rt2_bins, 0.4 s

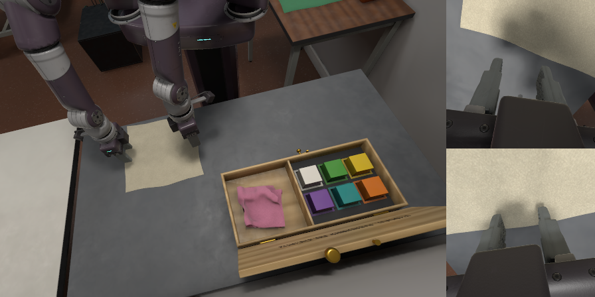R 441 -202 812, 0 0 -100, 95 31 0, 42. L 391 42 870, 0 1 -100, -87 -50 0, 44. Base. Camera 732 252 1475, -45 -15 -88, -13 99 -10

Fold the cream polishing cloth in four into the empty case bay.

0 129 128 123 128 128 128 140 108 108 91 128 128 91 135 128 128 128
